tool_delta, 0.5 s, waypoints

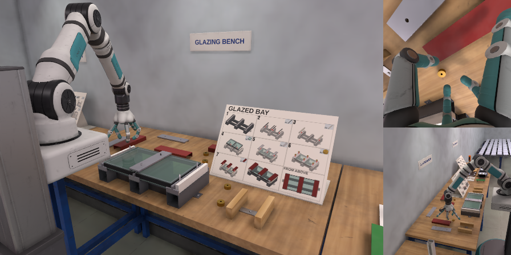R -342 449 1284, -1 100 0, 87 1 -50, 62, tips 0 -39 141, 113 -36 129, 23 31 140, -23 32 141, -111 -36 131. Base. Camera 512, -1 30 96, 100 2 0

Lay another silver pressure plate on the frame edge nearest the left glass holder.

R499501499500500500499t500500500i500500500m500500500r500500500l498500498 B528536500
